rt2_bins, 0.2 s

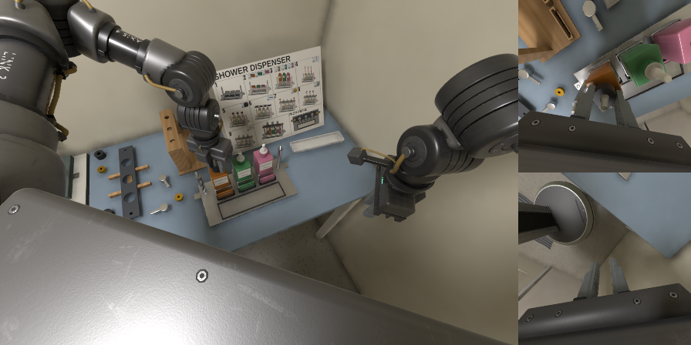R 361 -164 235, 0 0 -100, 100 -4 0, 20. L 415 247 142, 0 0 -100, -7 -100 0, 32. Base. Camera 116 20 675, 50 15 -85, 29 -96 0

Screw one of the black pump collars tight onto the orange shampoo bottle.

0 128 128 128 128 128 128 210 128 128 128 128 128 37 255 128 128 128
